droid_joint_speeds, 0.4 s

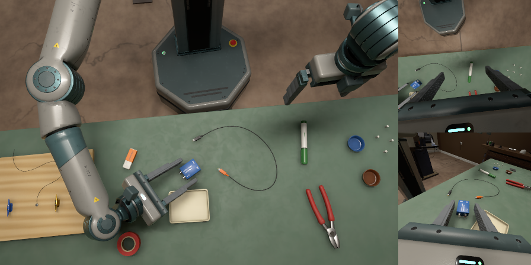R joints 80 27 -93 43 -32 94 -107, 687 -151 896, -40 77 -50, 89 46 0, 60. L joints 101 39 -81 106 -78 103 -112, 570 195 1060, 0 0 -100, 0 100 0, 128. Torso joints 655. Camera 782 -118 1692, -25 3 -97, 15 99 -1

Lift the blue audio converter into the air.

[-0.08, 0.00, 0.01, 0.05, 0.00, -0.09, -0.01, 0.53, 0.00, 0.00, 0.00, 0.00, 0.00, 0.00, 0.00, 0.00, 0.000]
